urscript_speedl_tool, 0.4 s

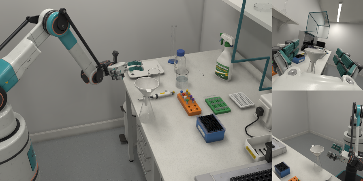R -42 752 1302, 59 -34 -73, -78 0 -63, 120. Camera 981, -2 56 83, 100 3 0

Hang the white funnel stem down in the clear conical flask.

halt
